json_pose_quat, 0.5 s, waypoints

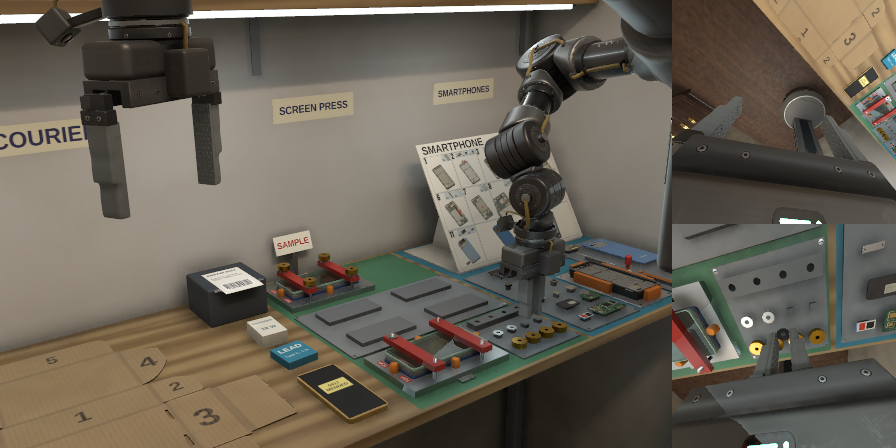R 319 -304 901, 0 0 -100, -50 -87 0, 16. L 516 365 1259, 0 0 -100, 0 -100 0, 110. Base. Camera 133 802 1391, 43 -85 -29, -90 -44 -3
{"right": {"position": [0.319, -0.304, 0.901], "rotation": [0.000, -0.967, 0.257, 0.000], "gripper": 0.016}, "left": {"position": [0.516, 0.365, 1.259], "rotation": [0.000, -1.000, 0.000, 0.000], "gripper": 0.110}, "base": [0.000, 0.000, 0.000]}

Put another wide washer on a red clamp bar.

{"right": {"position": [0.384, -0.135, 0.922], "rotation": [-0.001, -0.967, 0.256, 0.001], "gripper": 0.011}, "left": {"position": [0.516, 0.367, 1.258]}}
